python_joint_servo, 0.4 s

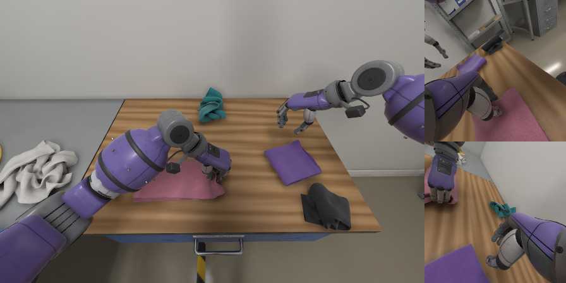R joints 87 62 -62 96 91 -58 -24, 539 -242 928, 1 1 -100, 63 77 1, 31, tips 15 24 124, 21 70 125, 4 70 125, -12 71 122. L joints 62 24 -48 106 61 -83 -32, 415 -7 833, 0 8 -100, -2 100 8, 1, tips 14 -37 125, 20 -54 126, 3 -53 126, -12 -47 122. Torso joints 424. Base. Head 0 50. Camera 166 0 1301, 64 0 -77, 0 -100 0
right.servo_j([1.520, 1.080, -1.085, 1.679, 1.588, -1.009, -0.416])
right.gripper.move(0.031)
right.move_thumb(0.015, 0.024, 0.124)
right.move_index(0.021, 0.070, 0.125)
right.move_middle(0.004, 0.070, 0.125)
right.move_ring(-0.012, 0.071, 0.122)
left.servo_j([1.077, 0.411, -0.841, 1.853, 1.067, -1.442, -0.559])
left.gripper.move(0.001)
left.move_thumb(0.014, -0.037, 0.125)
left.move_index(0.020, -0.054, 0.126)
left.move_middle(0.003, -0.053, 0.126)
left.move_ring(-0.012, -0.047, 0.122)
torso.move(0.424)
base.move(0.000, 0.000, 0.000)
head.move(-0.001, 0.871)

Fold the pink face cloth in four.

left.servo_j([1.095, 0.453, -0.780, 1.922, 1.146, -1.475, -0.541])
left.gripper.move(0.000)
left.move_thumb(0.019, -0.068, 0.110)
left.move_index(0.020, -0.034, 0.117)
left.move_middle(0.005, -0.042, 0.121)
left.move_ring(-0.012, -0.048, 0.122)
head.move(-0.002, 0.868)
